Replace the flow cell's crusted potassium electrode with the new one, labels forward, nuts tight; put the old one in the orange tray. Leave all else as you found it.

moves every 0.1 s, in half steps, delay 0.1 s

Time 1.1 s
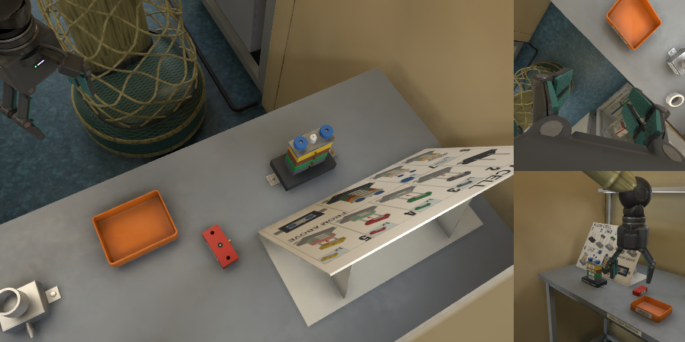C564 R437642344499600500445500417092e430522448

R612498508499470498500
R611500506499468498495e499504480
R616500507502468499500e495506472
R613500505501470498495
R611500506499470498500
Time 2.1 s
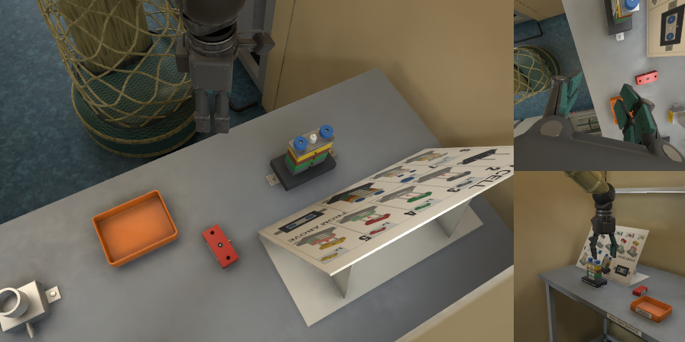C564 R498642347499600500501500400066e436529437

R614504507499468498500e534540464
R611506506500468500495
R611508504499468498500
R612510508499468498496e536552455
R597512507499470498500e526550452
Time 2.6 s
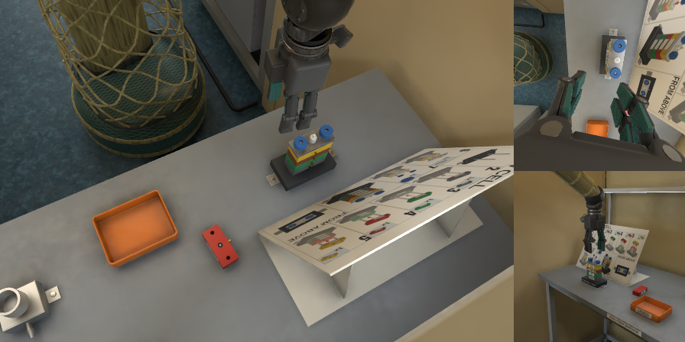C564 R529643349499600500530500405052e447541428

R577516502499474498500
R554518502499480498500
R532516504499486498500
R513510503
R504504499
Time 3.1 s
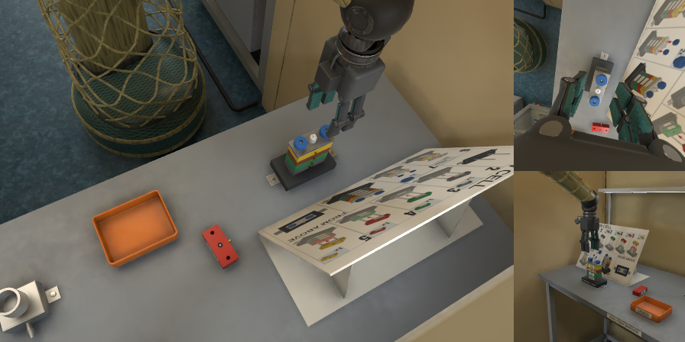C564 R545648350500600500548500412051e454552420

hold
R500500500
hold
hold
R502508499500500500483
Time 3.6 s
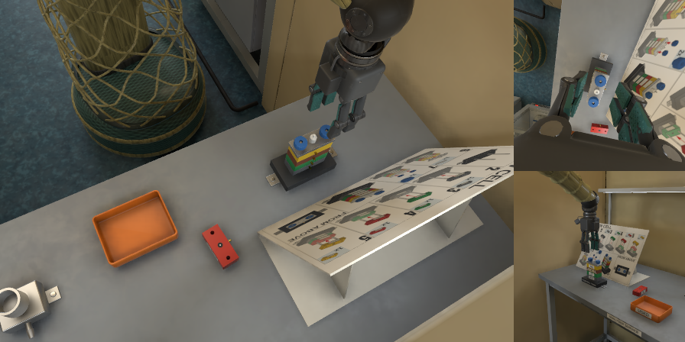C564 R546648350500600500548500412051e454553420

R504520501
R504536501
R502546501
R502540499500502500500
R500526500
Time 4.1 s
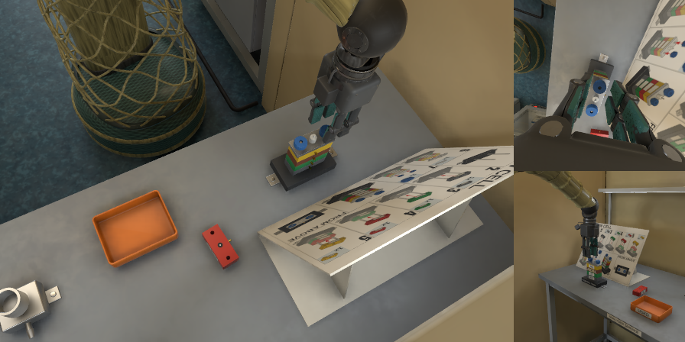C564 R546656350500600500548500412034e456555419

R500512500500500500500
hold
hold
R504500493
R504502484
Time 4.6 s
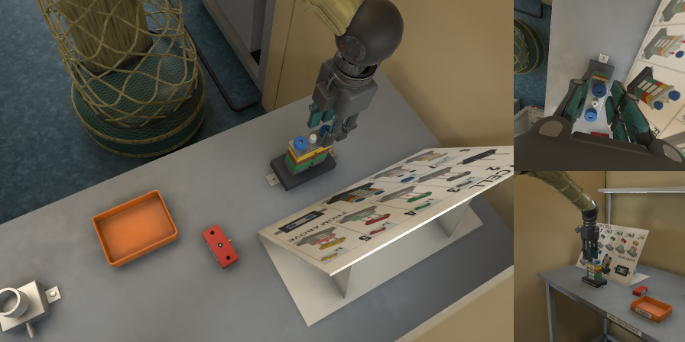C564 R547658350500600500548500412034e457557418

R483502476
R456500468
R435500457
R428500455
R437500459
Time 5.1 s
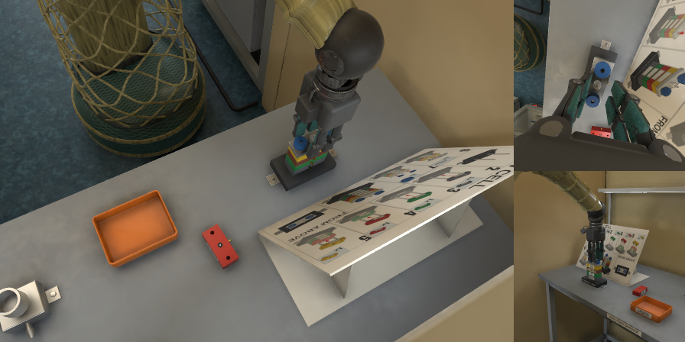C564 R537659343500600501547501412035e453555414

R451498470
R465498495
R478500518e494476522
R504498532
R533496531
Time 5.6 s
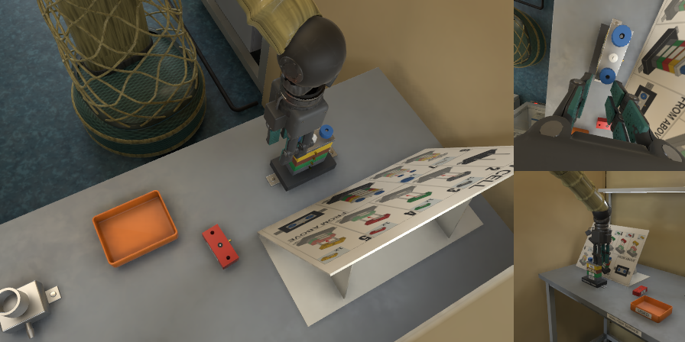C564 R527659341500600500547500412036e446549413

R556498539
R566498547
R572500547
R571500547
R559500542e526524505
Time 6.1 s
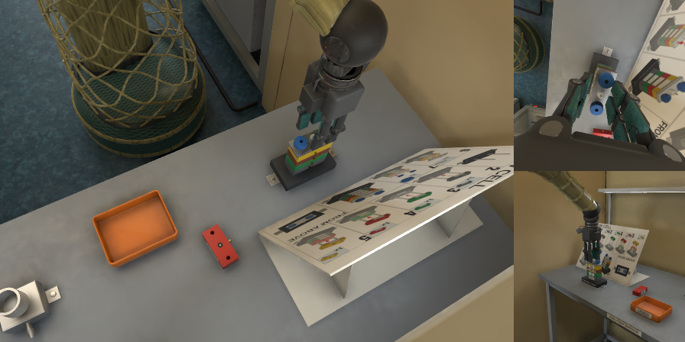C564 R543659350500600499547499412036e454554418

R548500533e514522490
R535500507
R520500482
R496500470
R468502471
